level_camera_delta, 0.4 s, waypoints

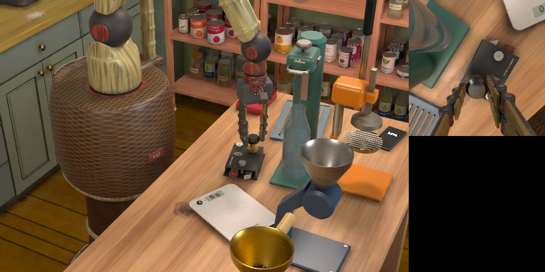R 133 1024 1625, 0 100 0, -97 0 -25, 40. Camera 1116, 0 53 85, 100 1 0

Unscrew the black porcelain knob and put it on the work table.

R500498500500464500496
